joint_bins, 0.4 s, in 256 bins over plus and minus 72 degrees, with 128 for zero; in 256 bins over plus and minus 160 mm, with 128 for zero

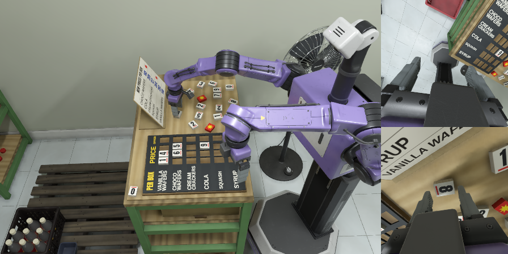R joints 116 10 -41 78 59 -60 -3, 495 -539 57, 0 0 -100, -62 -78 0, 54. L joints 159 3 28 78 20 -102 58, 500 100 404, 0 0 -100, 0 -100 0, 94. Torso joints 787. Base. Camera 801 624 1262, -20 -63 -75, -93 35 -5

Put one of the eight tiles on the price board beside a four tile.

122 130 131 125 128 132 127 146 128 128 128 128 128 128 128 255 128 128 128 128
